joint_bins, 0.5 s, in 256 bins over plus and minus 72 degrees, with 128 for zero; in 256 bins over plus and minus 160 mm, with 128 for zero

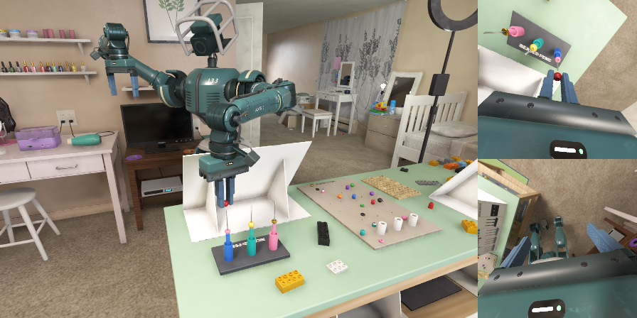R joints 138 43 -108 106 -53 97 -120, 377 -177 404, 0 0 -100, 0 -100 0, 110. L joints 96 42 -102 53 98 -86 -108, 592 387 187, 0 0 -100, 88 -48 0, 15. Torso joints 397. Base. Camera 1072 675 504, -83 -43 -35, -46 89 -1

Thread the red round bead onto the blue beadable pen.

128 128 128 128 128 128 128 255 126 127 128 124 128 129 125 0 128 128 128 128
